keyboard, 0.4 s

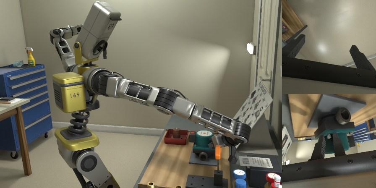R 292 524 1080, -26 59 77, -95 0 -32, 20. L -282 211 1870, 0 100 0, -53 0 85, 110. Base. Camera 615, -1 25 97, 100 4 0

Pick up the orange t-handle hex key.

R> d1 r38 s2 z61
